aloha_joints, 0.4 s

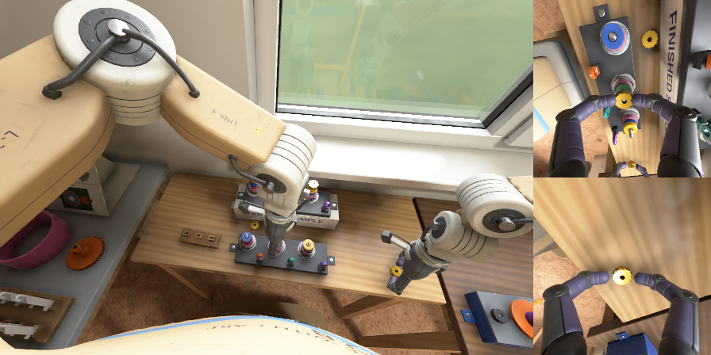R joints 92 43 -127 121 -57 -18 -167, 279 -297 4, -1 0 -100, 86 -51 0, 33, tips 0 -25 130, 0 24 130. L joints 104 -15 -120 94 -57 9 11, 302 11 67, 0 1 -100, 99 -14 0, 19, tips 0 20 130, 0 -15 131. Torso joints 462. Base. Camera 98 10 584, 61 8 -79, 12 -99 0
[1.811, -0.262, -2.097, 1.647, -0.989, 0.159, 0.194, 0.15, 0.000, 0.020, 0.130, 0.000, -0.015, 0.131, 1.610, 0.754, -2.223, 2.113, -0.996, -0.308, -2.914, 0.26, 0.000, -0.025, 0.130, 0.000, 0.024, 0.130, 0.462, 0.000, 0.000, 0.000]

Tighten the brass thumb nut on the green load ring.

[1.813, -0.274, -2.100, 1.630, -0.982, 0.166, -0.705, 0.03, 0.000, 0.000, 0.118, 0.000, 0.015, 0.109, 1.613, 0.757, -2.223, 2.118, -0.997, -0.310, -2.912, 0.26, 0.000, -0.026, 0.130, 0.000, 0.024, 0.130, 0.461, 0.000, 0.000, 0.000]
